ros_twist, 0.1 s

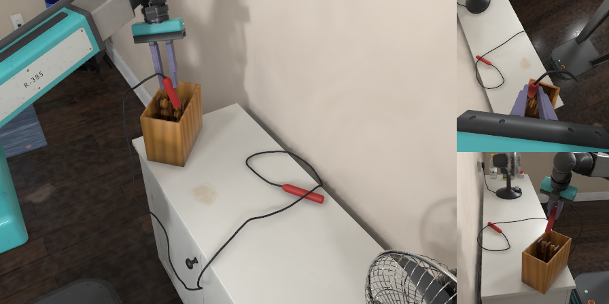R 593 144 287, -5 -33 -94, -82 55 -15, 24. Camera 249 -739 921, 38 62 -69, 86 -51 1

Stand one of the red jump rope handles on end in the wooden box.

twist: {linear: {x: -0.004, y: 0.014, z: -0.123}, angular: {x: 0.00, y: -0.01, z: -0.17}}
gripper: {position: 0.009}
